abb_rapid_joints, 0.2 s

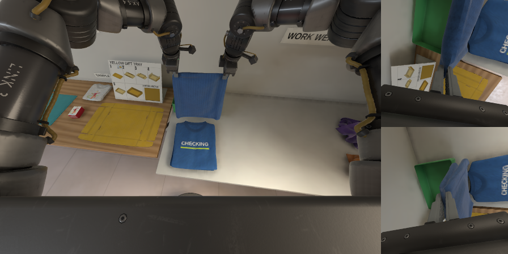R joints 114 13 -121 77 -62 9 69, 687 -171 404, 34 -2 -94, -94 8 -34, 7. L joints 113 -1 -127 64 -56 19 -115, 706 72 403, 34 -2 -94, -94 8 -34, 6. Torso joints 882. Base. Head 0 56. Camera 122 0 786, 56 0 -83, 0 -100 0
T_ROB_R: MoveAbsJ [113.7,13.4,-121.3,77.1,-62.1,9.3,69.4], vmax, fine, tool0;
T_ROB_R: g_MoveTo 7.0;
T_ROB_L: MoveAbsJ [113.1,-1.2,-127.2,63.8,-55.6,19.1,-114.5], vmax, fine, tool0;
T_ROB_L: g_MoveTo 5.8;
Set_torso [882.0];
Set_base [0.0,0.0,0.0];
Set_head [-0.1,56.0];

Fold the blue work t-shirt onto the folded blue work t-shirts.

T_ROB_R: MoveAbsJ [112.8,14.6,-120.6,81.1,-61.9,6.3,71.8], vmax, fine, tool0;
T_ROB_R: g_MoveTo 5.7;
T_ROB_L: MoveAbsJ [112.7,0.5,-126.2,68.6,-55.2,15.4,-112.3], vmax, fine, tool0;
T_ROB_L: g_MoveTo 0.0;
